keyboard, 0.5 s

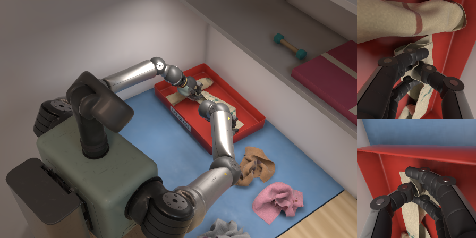R 237 1306 1187, 50 80 33, -67 60 -44, 0, tips 0 -3 143, 23 -6 143, 0 11 150, -23 -7 143. L 96 1305 1395, 50 79 34, 66 -61 45, 0, tips 0 5 144, 23 8 143, 0 -9 149, -23 7 143. Base. Camera 1349, 0 73 69, 100 -1 0

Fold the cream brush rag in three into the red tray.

R> a11 f1 s9 k1 j1 L> a11 f2 s8 k1 j1
